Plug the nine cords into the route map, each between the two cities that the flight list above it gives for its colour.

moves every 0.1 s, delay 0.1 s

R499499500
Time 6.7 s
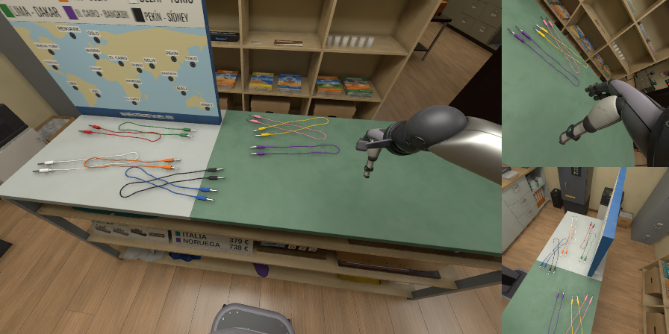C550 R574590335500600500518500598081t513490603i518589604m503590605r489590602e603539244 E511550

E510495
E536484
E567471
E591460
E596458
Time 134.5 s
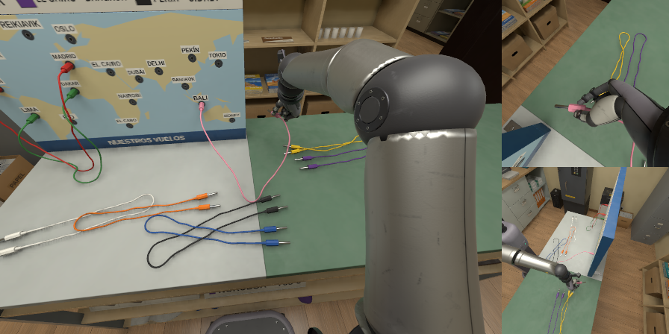C548 R522585383445574540583555513002t511530604i516550606m505538553r492536547e540522290 E494549

R460463443470512517500
R459464444471513516500
R457465445473514515500
R456467449476514514500
R457470453479514513500
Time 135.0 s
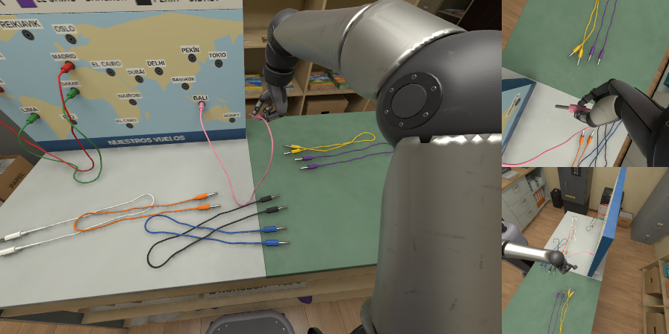C548 R507571361434572522567570475002t510529604i515550605m505538553r492536547e540517284 E494549

R460476461483513512500e498493490
R466481469487511510500e500494491
R477488480492508507500
Rt504514496i501486495
Rt503509498i499491497
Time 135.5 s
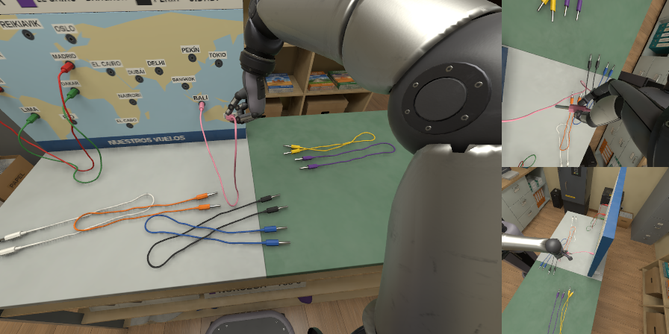C548 R492562346427566519550571450002t510529604i515550605m505538553r492536547e538514279 E494549

Rt503508498i499492498
Rr500500501
Rm500499501
hold
hold
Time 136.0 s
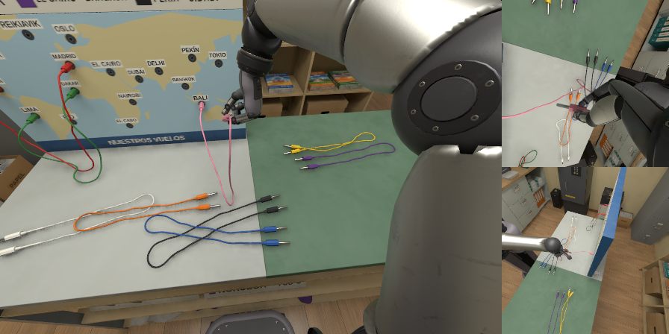C548 R491562345426565519548571448003t511528605i513551606m506538553r492536547e539513279 E494549

R499500500
R498500500
hold
hold
hold
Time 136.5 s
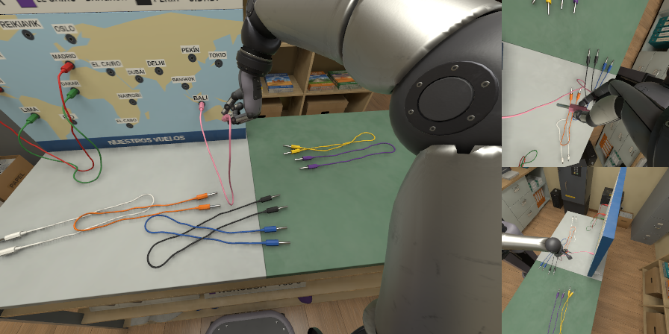C548 R491562346426565519548571448003t511528605i513551606m506537554r492536548e538514279 E494549

hold
B500504500
B498514500
B496529500
R495499498 B495543500
R495499498500500499500 B494553500
